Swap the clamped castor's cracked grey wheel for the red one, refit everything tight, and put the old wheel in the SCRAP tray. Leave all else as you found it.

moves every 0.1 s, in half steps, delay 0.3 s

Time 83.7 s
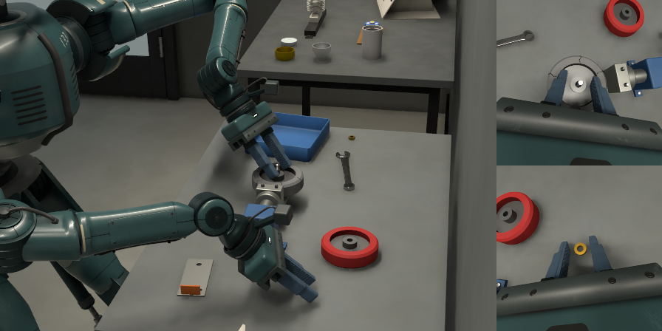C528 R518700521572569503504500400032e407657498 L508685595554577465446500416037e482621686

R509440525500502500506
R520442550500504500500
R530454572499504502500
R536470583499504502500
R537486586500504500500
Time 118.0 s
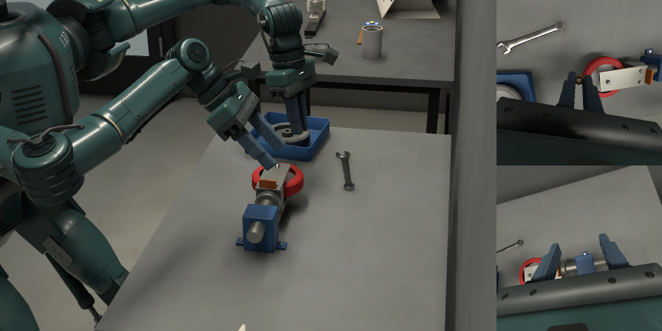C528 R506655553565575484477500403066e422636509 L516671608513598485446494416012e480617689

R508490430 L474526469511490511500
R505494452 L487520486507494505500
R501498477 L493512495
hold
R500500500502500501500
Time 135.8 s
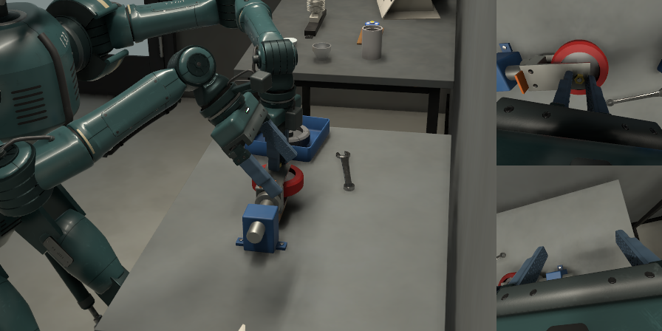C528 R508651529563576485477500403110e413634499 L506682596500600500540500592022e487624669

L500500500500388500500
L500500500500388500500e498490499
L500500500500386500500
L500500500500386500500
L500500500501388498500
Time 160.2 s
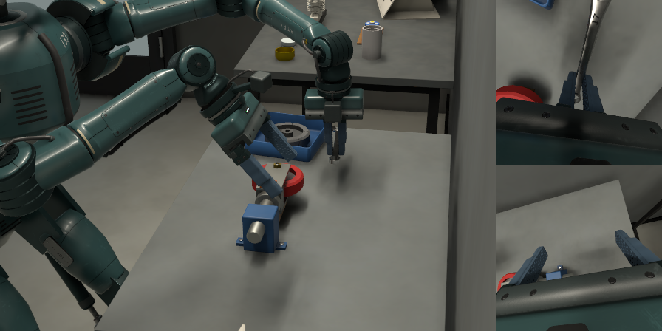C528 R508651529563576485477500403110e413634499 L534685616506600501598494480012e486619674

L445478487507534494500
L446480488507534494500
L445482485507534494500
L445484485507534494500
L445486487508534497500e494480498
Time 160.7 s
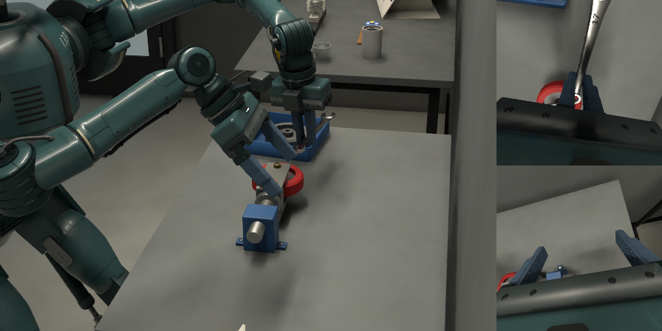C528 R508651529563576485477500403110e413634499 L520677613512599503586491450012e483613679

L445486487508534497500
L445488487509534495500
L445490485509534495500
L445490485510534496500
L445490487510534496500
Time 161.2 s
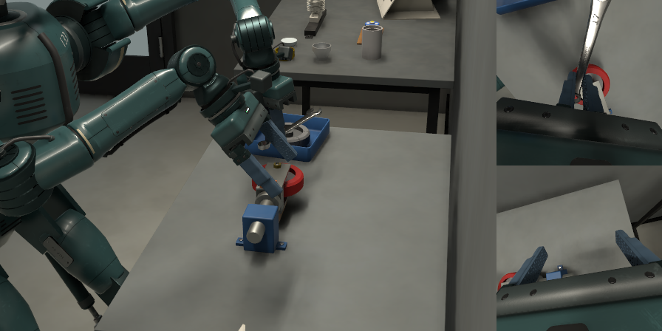C528 R508651529563576485477500403110e413634499 L505673609518598505565491425012e481609680

L446492488510532496500
L450496490509530495500
L461496490508524497500
L473496493505516498500
L486498496503508499500
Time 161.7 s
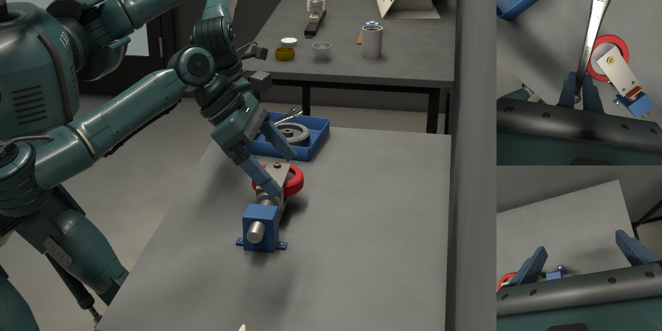C528 R508651529563576485477500403110e413634499 L490671606525597507538497408012e481605676

hold
hold
L493500491499502506500
L484502480499508513500
L472504469496514520500e503502482
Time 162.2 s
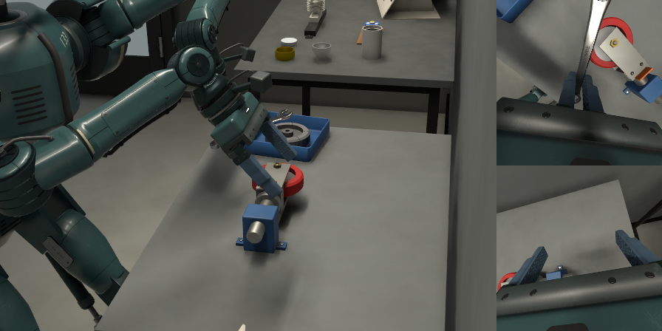C528 R508651529563576485477500403110e413634499 L485671604527596507528499404012e481603673

L463504460494516524500
L460504457495516526500
L463506458493516525500
L470516468494514519500
L478528480497508512500
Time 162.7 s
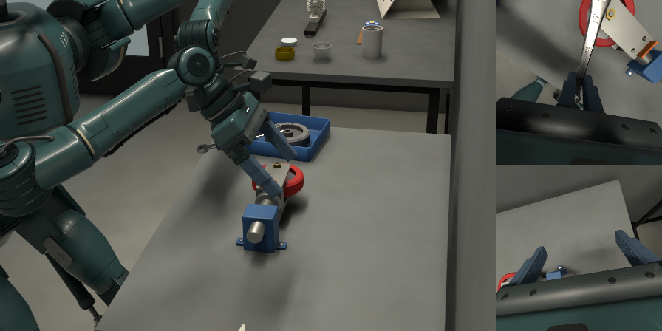C528 R508651529563576485477500403110e413634499 L478672597512599503519501402012e482604670

L489536491498504506500
L499538497
L509530504
L515522506
L518512508
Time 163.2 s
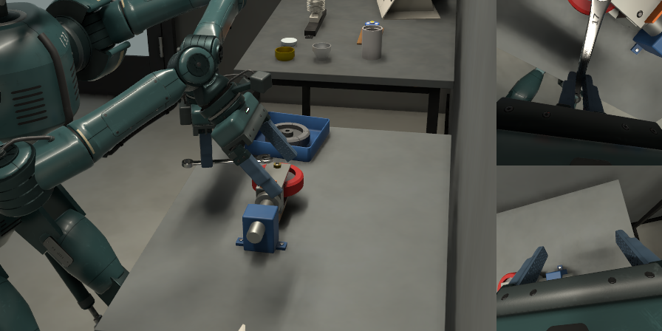C528 R508651529563576485477500403110e413634499 L473678591499600499510499400012e485609665

L518504508
hold
hold
hold
L504500502
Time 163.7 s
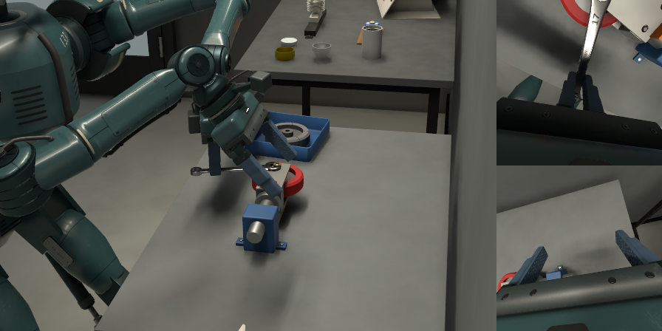C528 R508651529563576485477500403110e413634499 L477682592500600499510499400012e485612666

L507500503
L507500509500504500500
L501500513500510500500
L498500514502512501500
L498498514502510501500
L500498511
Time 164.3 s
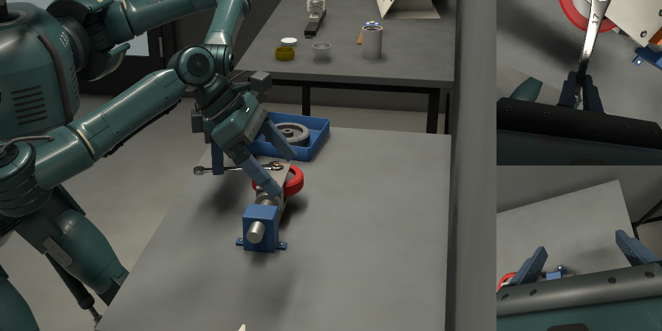C528 R508651529563576485477500403110e413634499 L478682593500600499508499400012e485613668

hold
hold
L500500511500504500500
L500500515500506500500
L500500515
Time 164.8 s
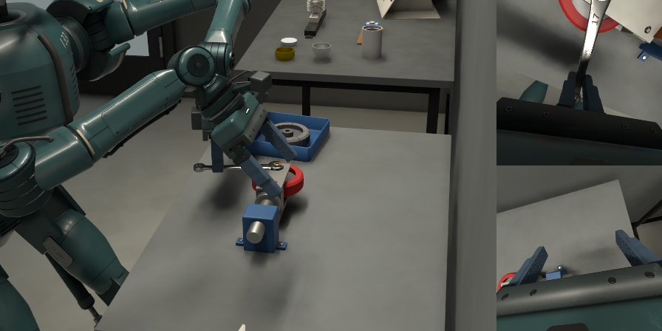C528 R508651529563576485477500403110e413634499 L478682595499600499501499400012e485613670

L500500511
hold
L499500508504498500500
hold
hold
L501500513503502499500
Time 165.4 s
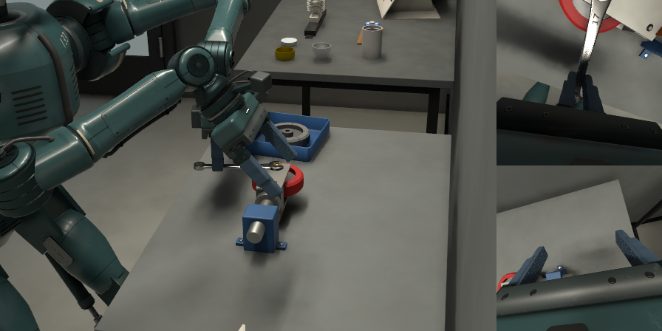C528 R508651529563576485477500403110e413634499 L478682596499600498497498400012e485614672

L499500517503506499500
L500500515
hold
hold
L501500513504502500500
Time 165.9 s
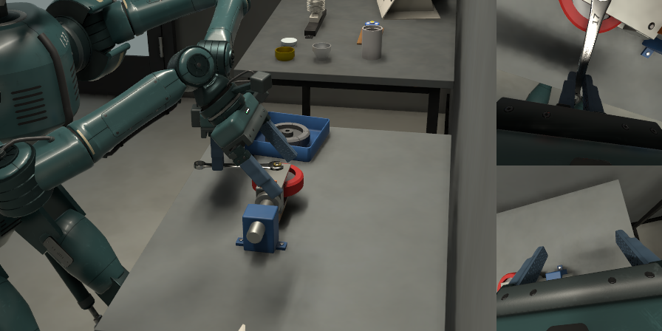C528 R508651529563576485477500403110e413634499 L478682597499600498494498400012e485614673

L502500516504506500500
L500500515
hold
hold
L501500513504502502500
L502500516504504502500
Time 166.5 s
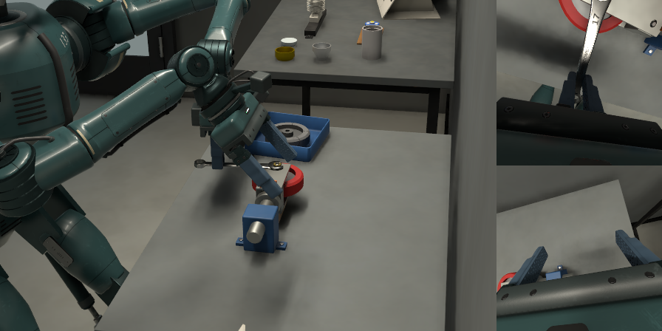C528 R508651529563576485477500403110e413634499 L478682598499600498491498400012e485614674

hold
L502500512503500499500
hold
hold
L502500512502504501500
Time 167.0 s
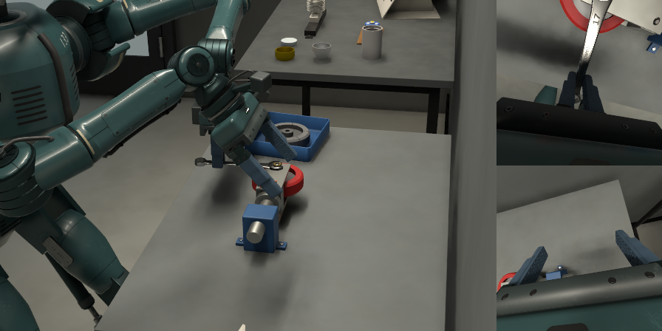C528 R508651529563576485477500403110e413634499 L478682600499600498487498401012e484614675

L502500516502512501500
L502500512
L501500507503502499500
hold
hold
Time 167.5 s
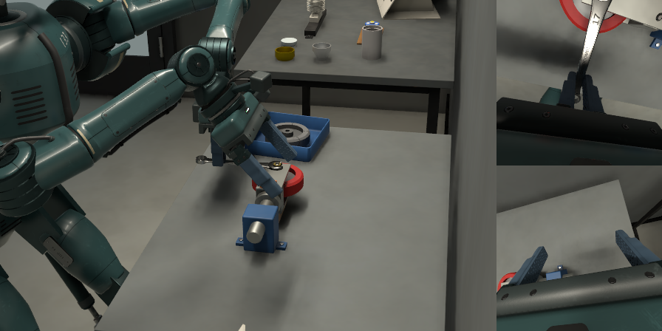C528 R508651529563576485477500403110e413634499 L478682601499600498480498402012e484615676

L502500512503504499500
L504500517503506499500e496494509
hold
L502500516504504500500
hold
hold
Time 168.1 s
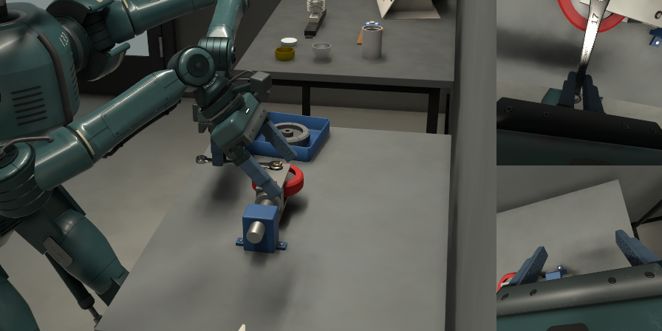C528 R508651528563576485477501403110e413634499 L478682601499600497478497402012e484615677

L501500507504498500500
L497500501504496500500
L486500498504496500500
L474496500504498500500
L471486501
L480474500
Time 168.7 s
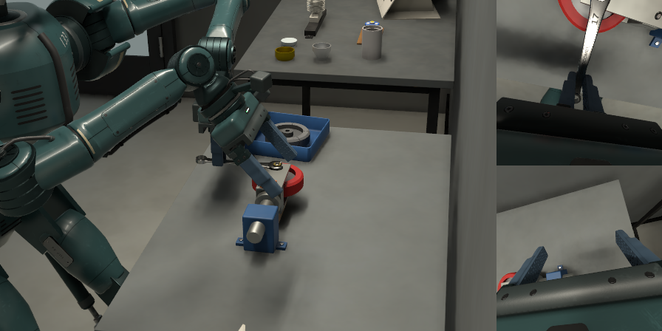C528 R508651529563576485477500403110e413634499 L478682601499600498480498402012e484614677

L498464499500492500500
L516460503500484500500
L534466508500476500500
L545474513500468500500
L549486512500464500500
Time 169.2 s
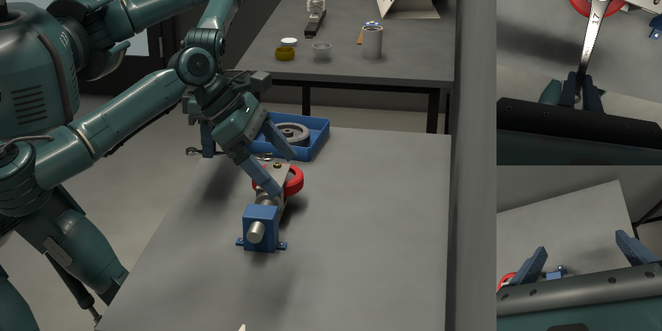C528 R508651529563576485477500403110e413634499 L474676601499600500484499401012e483611675

L552492511501464498500
L552496511501466498500
L549500512501464498500e497498507
L549504512501464498500e498498506
L549504512501464498500e498500504
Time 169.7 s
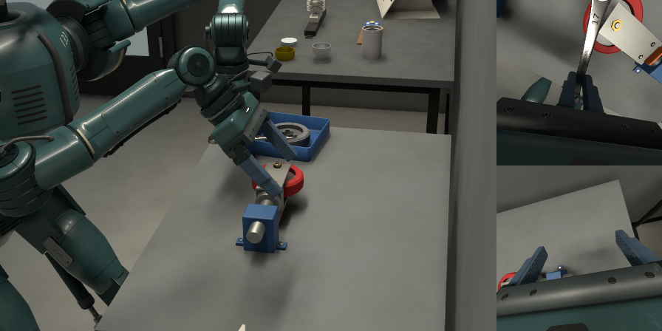C528 R508651529563576485477500403110e413634499 L486671604499600499514499401012e482610679

L551506513500464500500e499502502
L551508513500464500500
L549508512501464498500
L549510512501464498500
L550512510500466500500
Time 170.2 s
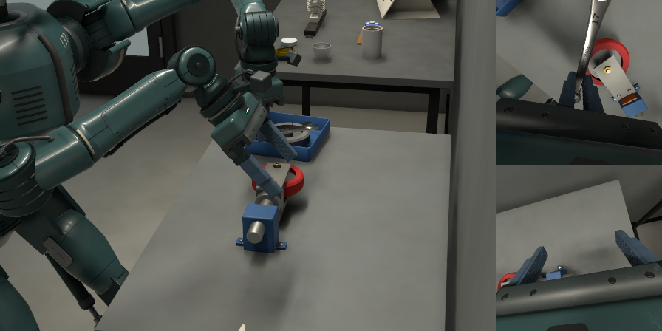C528 R508651529563576485477500403110e413634499 L500673608499600499546500411012e482611681

L549514512500466500500
L549516512501464498500
L549516512501464498500
L550518510501464498500
L549520512500464500500
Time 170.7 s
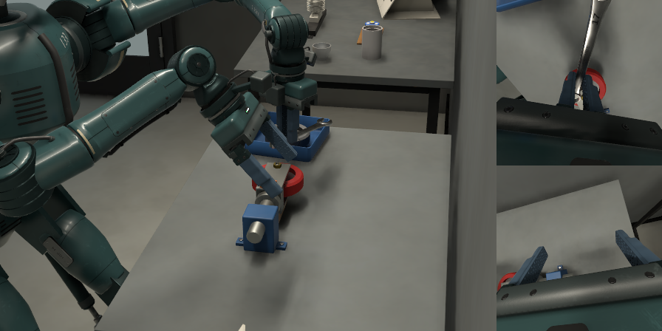C528 R508651529563576485477500403110e413634499 L513676611500600499572500431012e482613680

L549522512500464500500
L551524513501464498500
L549528512501466498500
L549530512501466498500
L549538512501464498500
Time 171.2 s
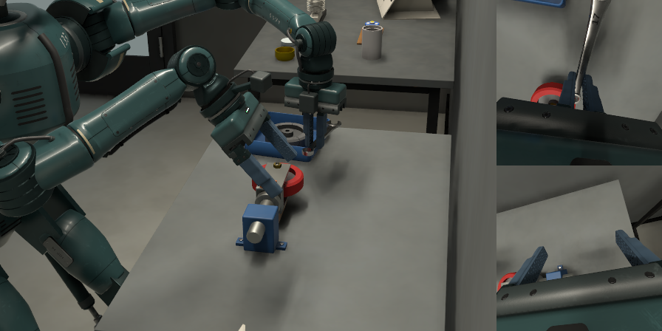C528 R508651529563576485477500403110e413634499 L528682614500600499593500462012e485617676

L547544511500464500500
L539556510500472500500
L530564506501480498500
L516554504501488498500
L506536502
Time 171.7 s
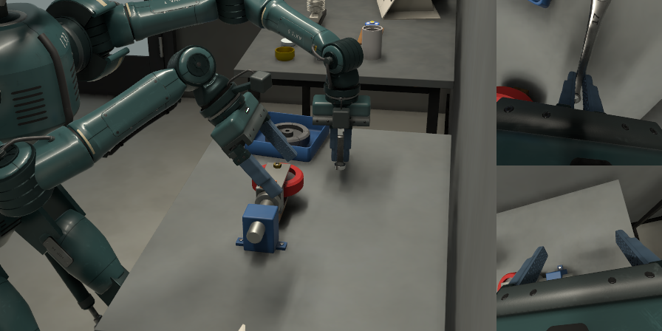C528 R508651529563576485477500403110e413634499 L539692617500600499600500490012e487622671

L502522501
L500518500
hold
hold
hold
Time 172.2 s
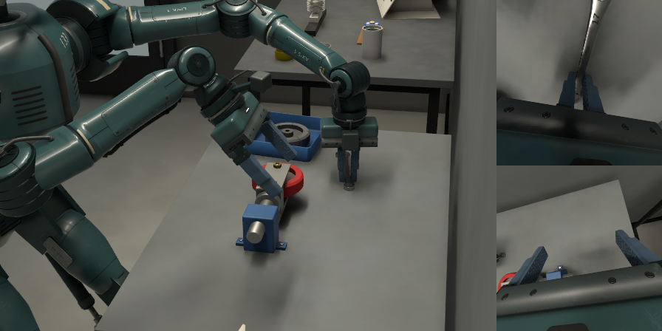C528 R508651529563576485477500403110e413634499 L542703618501600500600499498012e488628667

L500504500
L500502500501500503525
hold
hold
L500500500
hold
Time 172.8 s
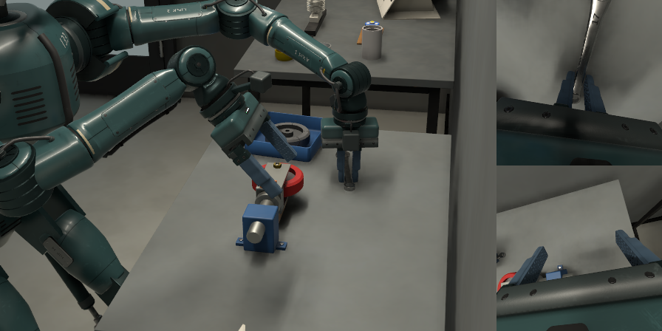C528 R508651529563576485477500403110e413634499 L542703618500600500600500498021e488629667

hold
L500498500
L500486500
L502470501
L503448503501502498500
L507432509503504497540e496462505
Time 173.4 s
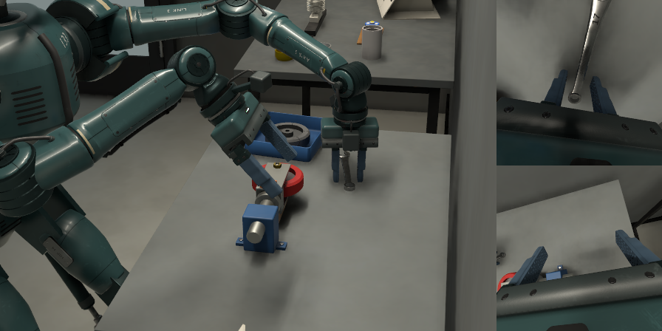C528 R508651529563576485477500403110e413634499 L542702618500600500600500498037e488629666

L517418522507510494540e493454506
L524414534511518489540
L531420546514522487540
L533430549516524487540
L536440552518526488540
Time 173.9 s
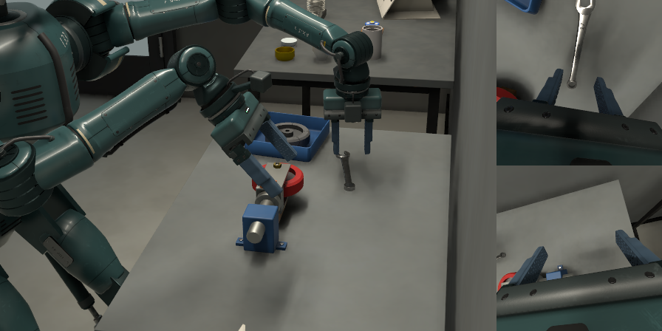C528 R508651529563576485477500403110e413634499 L545686621504600503600497492055e487621668

L538448553519526486532
L538454553521526487500
L536458552521526487500
L536464554522526490500
L536466554522524490500
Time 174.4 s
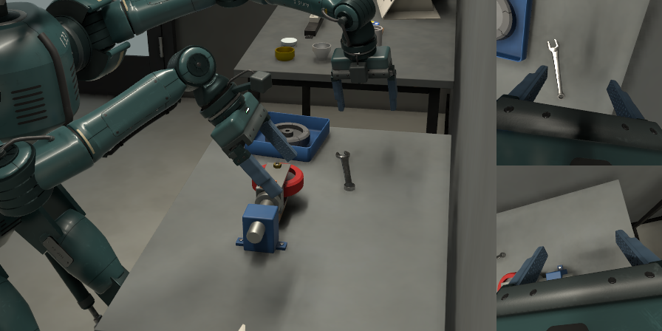C528 R508651529563576485477500403110e413634499 L554668635518597516594488468100e485613671

L536468552522524490500
L536470552524524490500
L536472552525524491500e497502512
L535474550525522491500
L535476550525522493500
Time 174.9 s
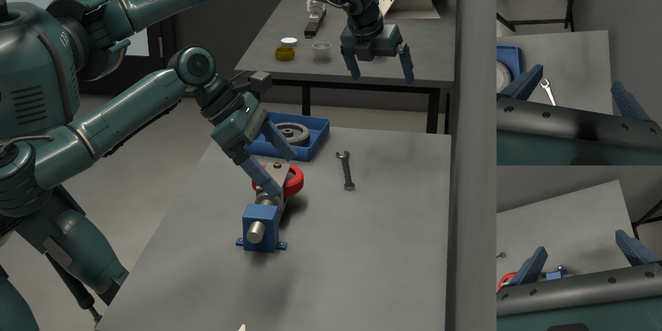C528 R508651529563576485477500403110e413634499 L564659649533590529582488445110e483610674

L532478546525520493500
L526484537519514495500
L518490525512510497500
L508494512505506498500
L502498505503502499500
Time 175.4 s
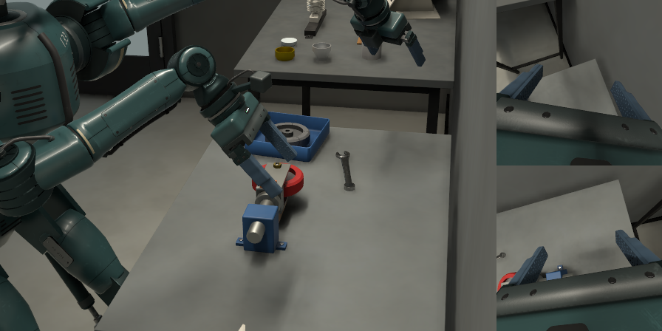C528 R508651529563576485477500403110e413634499 L573652662545579541569498428110e483610676

hold
hold
hold
hold
hold
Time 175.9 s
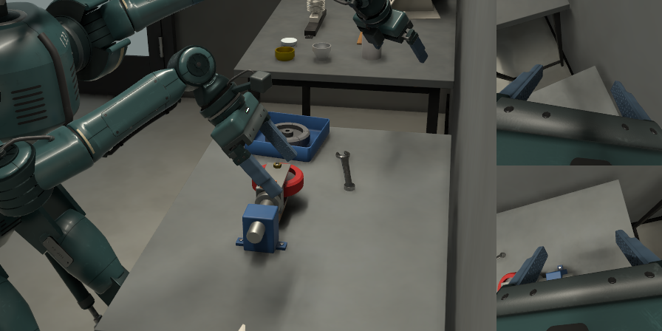C528 R508651529563576485477500403110e413634499 L575651665548577543566500425110e482610677

hold
hold
hold
hold
hold
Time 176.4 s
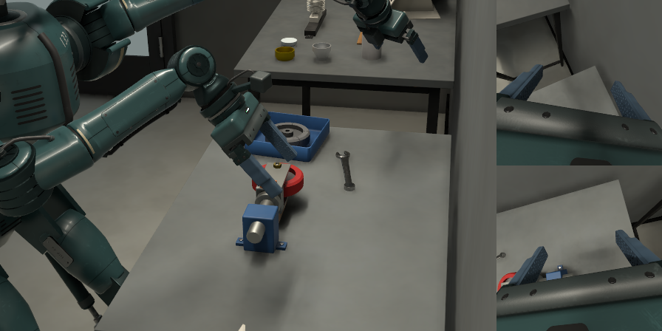C528 R508651529563576485477500403110e413634499 L575651665548577543567500425110e482610677

done
